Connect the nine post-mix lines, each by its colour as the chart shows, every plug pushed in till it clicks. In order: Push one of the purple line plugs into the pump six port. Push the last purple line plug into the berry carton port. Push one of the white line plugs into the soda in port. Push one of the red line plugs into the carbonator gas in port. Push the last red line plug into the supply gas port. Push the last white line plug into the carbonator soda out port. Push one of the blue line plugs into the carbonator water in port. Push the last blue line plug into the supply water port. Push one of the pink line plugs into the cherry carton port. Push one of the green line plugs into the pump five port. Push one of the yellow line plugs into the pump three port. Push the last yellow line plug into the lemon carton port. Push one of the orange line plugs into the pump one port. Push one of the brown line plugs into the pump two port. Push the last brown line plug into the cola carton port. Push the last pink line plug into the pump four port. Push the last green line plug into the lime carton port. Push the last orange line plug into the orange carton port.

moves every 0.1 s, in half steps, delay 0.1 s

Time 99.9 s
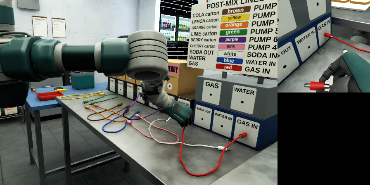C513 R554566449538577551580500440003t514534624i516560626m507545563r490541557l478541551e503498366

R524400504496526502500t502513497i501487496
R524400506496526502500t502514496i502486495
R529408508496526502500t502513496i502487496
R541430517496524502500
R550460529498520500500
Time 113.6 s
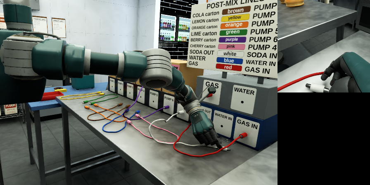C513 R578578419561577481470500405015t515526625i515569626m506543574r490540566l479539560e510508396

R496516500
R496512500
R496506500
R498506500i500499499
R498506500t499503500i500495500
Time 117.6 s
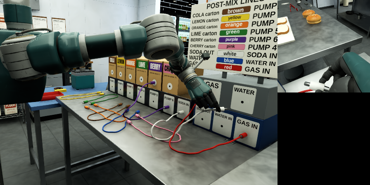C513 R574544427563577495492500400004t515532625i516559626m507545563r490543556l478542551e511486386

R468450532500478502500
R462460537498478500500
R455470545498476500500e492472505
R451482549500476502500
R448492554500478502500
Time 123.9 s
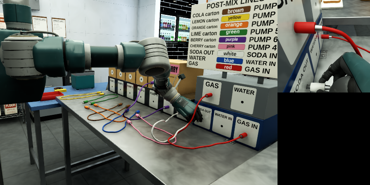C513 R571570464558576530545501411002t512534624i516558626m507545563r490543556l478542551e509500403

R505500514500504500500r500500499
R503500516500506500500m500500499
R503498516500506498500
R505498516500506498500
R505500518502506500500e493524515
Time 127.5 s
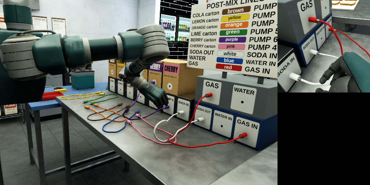C513 R530557481546576546570501429001t515536624i516560625m507543574r490540566l478539559e508491404

R416500566500472500500t502515494i503483494m500500498r500500498l501500499
R416504566500472500500t500501500i500498500m499500500r500500501l501500500
R418510566500472500500t501513496i502489496m500500498r500500499l501500499
R422520566500472500500t500505499i500496499m500500497r500500497l501500497
R434536559500476500500t500497501i500503501m500500501r500500501l500500501
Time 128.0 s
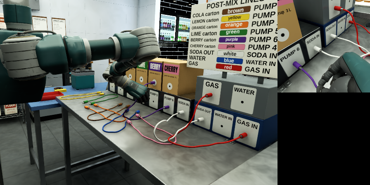C513 R508559499533576555586500449000t515542623i517553624m506543573r490540565l479539559e502491417

R447548550500480500500t500498501i500501501m500500501r500500501l500500501
R466548536500486502500t500496501i500502501m500500503r500500503l500500503
R480538523500490502500t500507498i501493498m500501500r500501500l500501500e491536517
R489522511t499497501i499501501m500500501r500500501l500500501e500526506
hold
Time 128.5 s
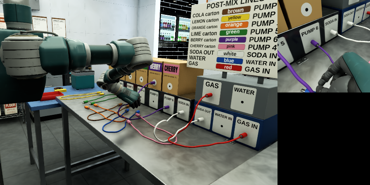C513 R498569509525577559592500461000t516541623i517553625m506544574r490540566l479539559e497499426

Rt498495502
Ri500501500
Rt499498500
R498502502
R501512512502506498500
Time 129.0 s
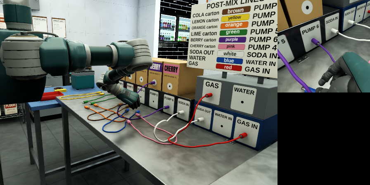C513 R498570510524577559592501461000t515537625i516556626m506543574r490540567l479539560e497500426

R502524522502512498500t499499500e485554517
R504528524500512500500e485566515
R505524518500510500500t499497500i500503500e487550511
R503512510t499491500i499508500
R498504502500502498500t500486499i499511499
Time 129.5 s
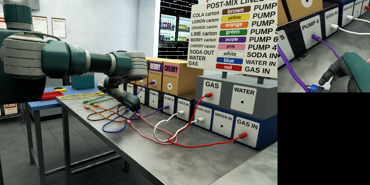C513 R499576514529577557589500454000t514535625i516557626m506543574r490540567l479539560e494510430

R498500500t500487499i499509500
Rt500490499
hold
Rt501498500
Rt501501501
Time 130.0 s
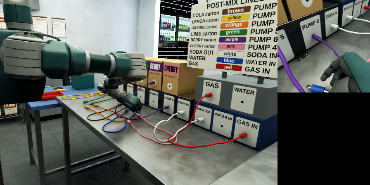C513 R499576514530577557589500454020t514520623i515567626m506543574r490540567l479539560e493511430

R498500500t501503501e500516498
R498502500t500504501e503524490
R498506500t500504500e501526492
R500510500t500504500e500522494
R500514500e498524496
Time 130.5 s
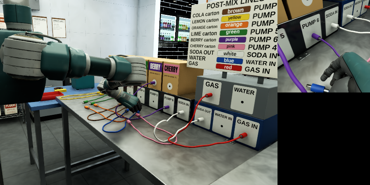C513 R499577514530577557589500454016t515524625i515567626m506543574r490540567l479539560e494515429

R498516498t500503500e498526494
R496518498e496526496
R496516500e496528494
R498512502e496526494
Rt500499500
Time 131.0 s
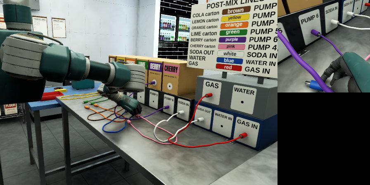C513 R499581514530577557589500454013t515527624i515567626m506543574r490540567l479539560e493521428

R500508500
Rt499505500i500494500
R498508500
Rt500505500i501494500
Rt500505500i501493500
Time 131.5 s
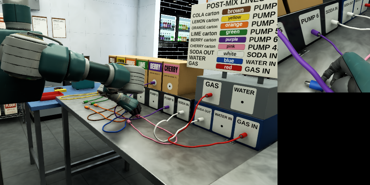C513 R499581514530577556589499454007t515531624i515562626m506543574r490540566l479539560e493523428

Rt501505500i501494500
Rt500501500i500497500
Rt501512497i502487496m500500499r500501499l500500499
Rt502522492i504477491m500500497r500500497l501500497
Rt503529489i505471487
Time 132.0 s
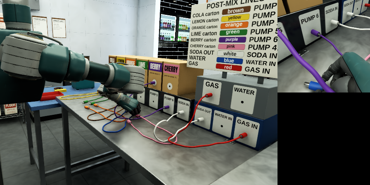C513 R500581514530577556589499454003t515533625i516559626m506543574r490540566l478539560e493523428

Rm500500497r500500497
Rm500500497r500500497l501500497
R498508498502500502500m500500497
Rm500500497r500500497
Rt506528489i504473487m500500497r500501497l500500498
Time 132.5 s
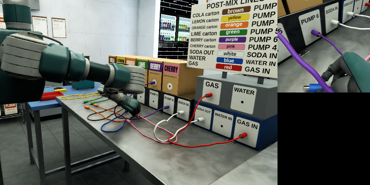C513 R500581515530576557589500454001t512534625i517557626m506543569r490539561l479539555e493523427

hold
Rm500500497r500501497l500501498
hold
hold
R491496493m500501498r500501499l500501499e502508496
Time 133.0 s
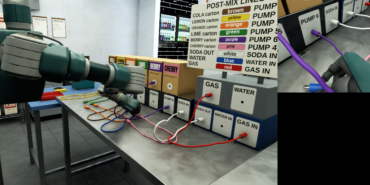C513 R500581515530576558589500454001t512534625i516557626m507543565r490540558l479540553e493523427

R487484485
R482484471e513488487
R477490457t506521493i504480492m500501499r500501499l500501499e515476489
R475498452t505515496i502486495m500501499e515468491
R477496457r500501499
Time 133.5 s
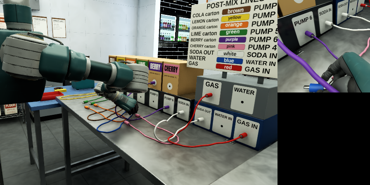C513 R496578508530576557589500454002t512534625i519556626m507545563r490542556l478541551e496521425

R486484473r499501499
R491472489
R496462498e504466504
R496460498e503454508
R494456498e502456506
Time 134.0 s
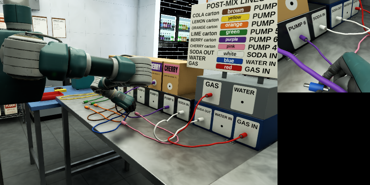C513 R493572503530576557589500454004t513532625i516557626m507545563r490543556l478542551e498514423

R494454498
R492452497
R489452491498502500500
R483452485t503519494i503483494e500462502
R475456482500504498500t504521493i504481493
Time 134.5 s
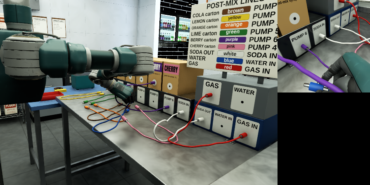C513 R492560501530577557588500453004t513532625i516557626m507545563r490543556l478542551e499505423

R466460476500504498500t504524492i504478491e491442511
R460468471500506500500t504526490i503475489e489438513
R456474467500508500500t504520491i501482490e485448515
R451480463498508500500t505520491i502480490e493492511
R460488467498506500500t503500502i499501501m500498512r501498511l501497509e496520506
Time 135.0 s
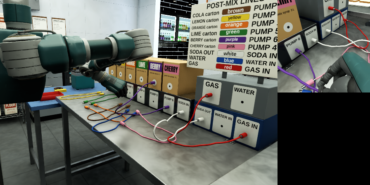C513 R482552494533576556586500449000t511542623i518549624m507545563r490543556l478542551e497492426

R481494481500504500500t504500502e500518502
Rt504502501i499500500e500508500
R498500502t504507498i501494498m500500502r500500502l500500502
Rt503506498i501495498m500500497r500500497l501500497
Rt503505499i501496499l501500497
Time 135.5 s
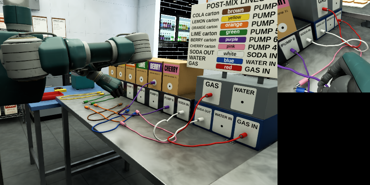C513 R479551491534576555585500447000t513541624i517551625m507543574r490540566l479539560e497495426

Rt503504499m500500497l501500498
R503508516500494500500t503501499i500499500m500500499
R511520539500488500500t502493500i499507501m500500501r499500501l500500501e502528500
R521532565500480500500t502487500i498515501m500500503r499500502l500500502e506548498
R528540580500474500500t501486500i498516500m500500503e504556500
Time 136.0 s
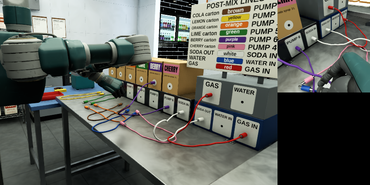C513 R480553496531577556588500452000t514538624i517554626m507543571r490540564l479539557e497496427

R526548580500474500500t501491500i499511499r500500502
R517560567502476500500l500500501e496590496
R505556546502482500500e495590492
R499556520502490500500e493576490
R496534506e496540494
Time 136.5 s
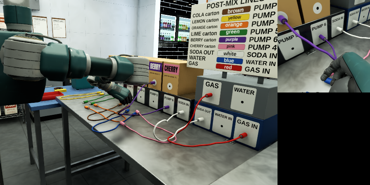C513 R485567513520577561595500469014t515527624i515567625m507543574r490540566l479539559e496514426

Re500520494
R498502500500500500500
hold
hold
R499512508498502500500e490518507
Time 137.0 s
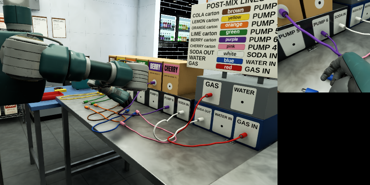C513 R485570514519577561596500470014t515526624i515567625m507543574r490540566l479539559e495520426

R499528520492506503500e477538516
R500540524492508503500e471538522
R499540520494506500500e475530518
R499532512e483524509
R498524504e490524501
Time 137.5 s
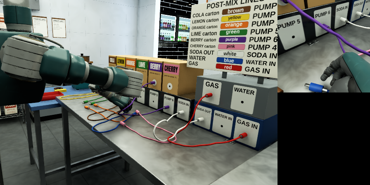C513 R485578518520580557594500466014t515527624i515567625m507543574r490540566l479539559e490526429

R500518500500500500500e494524496
R500514500e494524494
R500508500e496516496
Rt499500500
hold
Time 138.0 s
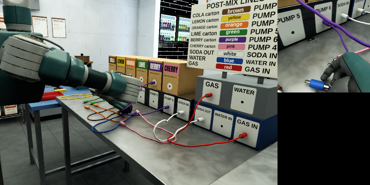C513 R485582518521580556594500466014t516527624i516567625m507543574r490540566l479539559e489532429

Ri499500500
Rt499504500i500496500
hold
Rt499505500i500496500
Rt499504500i500495500
Rt499504500
Rt498504500i500495500
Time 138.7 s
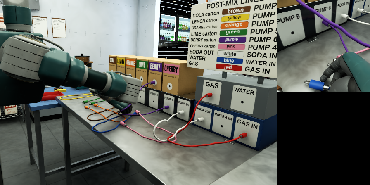C513 R486582518521580556594500466009t517530624i516565625m507543574r490540566l479539559e489532429

Rt498505500i500494500
Rt498500500i500496500
Rt499508497i501492497
Rt501517494i503483493m500500497r500500497l500500498
Rt502527489i504475489l501500497
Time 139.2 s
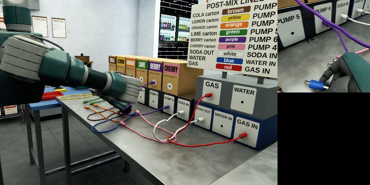C513 R486582518521580556594499466005t516532625i516561626m507543574r490540566l479539559e489532429

Rm500500497r500500497
Rm500500497r500500497l501501497
Ri501476489m500500497r500500497
Rt501524490m500500497l500500498
Rm500500497r500500497l500500498
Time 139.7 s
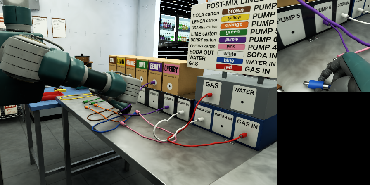C513 R485582518520580556594500466002t517534624i519560626m507543569r490540561l479540555e489532429

hold
Rt502524490m500500497r500501497l500501498
R498492498
R498476496
R494450496t502520493i502480492m500501498r500501498l500501499
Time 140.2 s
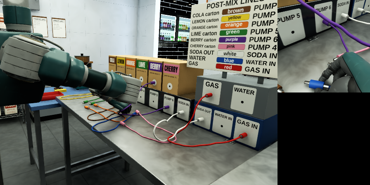C513 R485582518520580556594500466002t517535624i518560626m507544565r490541558l479540553e489532429

R491428493500502500500t501512496i500487495
R485412479500504500500t501510497i499489496r500501499l500501499
R477408461502508500500t502511497i499488496m500501499r499502499l500501499e520448497
R468420438502514498500t502514496i502485495e520442497
R460438419504518498500t502517494i503483494e518438497
